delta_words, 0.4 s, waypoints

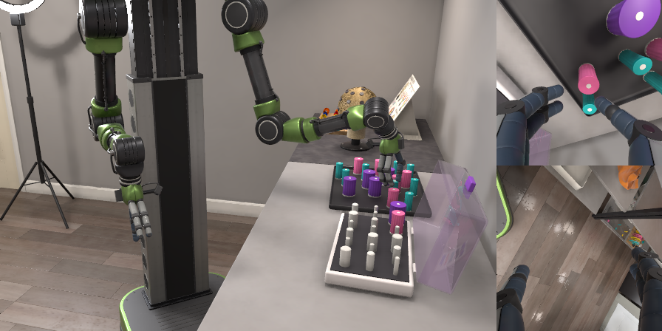R -301 603 1154, 21 87 -45, 37 -49 -79, 126, tips 0 -75 146, 12 74 147, -12 74 147. L 465 529 1391, 13 98 -13, 74 0 68, 40, tips 0 29 146, 12 -28 147, -12 -28 147. Base. Camera 636, 0 33 94, 100 0 0

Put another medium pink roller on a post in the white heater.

R right 0i500500500m500500500 L right 5 down 10 away 19 tipnear 1 ccw 2 tipright 1 close 1t500500500i500500500m500500500 B500500500
